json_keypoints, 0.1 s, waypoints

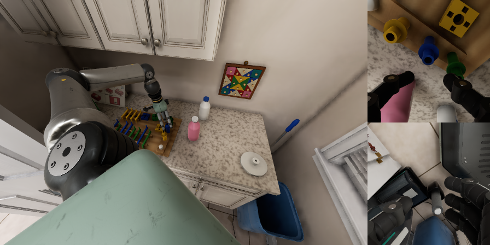R 60 -326 559, -1 0 -100, 0 100 0, 40, tips 0 -30 145, 23 28 146, 0 28 146, -23 28 146. L 416 533 1092, 13 -11 -99, 49 87 -3, 35, tips 0 27 145, 23 -103 129, 0 -26 147, -23 -103 129. Base. Head 45 48. Camera 108 57 1663, 47 47 -74, 70 -71 0
{"right": {"points": [61.5, -325.4, 678.7, 60.0, -355.8, 558.8, 59.9, -296.1, 558.6], "thumb": [0.0, -29.9, 144.8], "index": [23.0, 27.6, 146.4], "middle": [0.0, 27.6, 146.4], "ring": [-23.0, 27.6, 146.4]}, "left": {"points": [400.8, 545.4, 1210.0, 429.8, 556.8, 1090.9, 402.6, 508.6, 1092.5], "thumb": [0.0, 27.5, 145.3], "index": [23.0, -102.6, 129.0], "middle": [0.0, -25.7, 146.6], "ring": [-23.0, -102.6, 129.0]}, "base": [0.0, 0.0, 0.000], "head": [0.780, 0.838]}

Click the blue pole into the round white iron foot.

{"right": {"points": [60.1, -326.4, 678.4, 59.9, -356.5, 558.4, 60.0, -296.4, 558.4], "thumb": [0.0, -29.8, 144.9], "index": [23.0, 27.9, 146.5], "middle": [0.0, 27.9, 146.5], "ring": [-23.0, 27.9, 146.5]}, "left": {"points": [403.3, 541.7, 1177.9, 432.5, 553.2, 1058.8, 404.9, 505.1, 1060.3], "thumb": [0.0, 27.4, 145.3], "index": [23.0, -102.6, 128.1], "middle": [0.0, -25.9, 146.7], "ring": [-23.0, -102.6, 128.1]}, "base": [0.4, 0.2, 0.001], "head": [0.778, 0.838]}
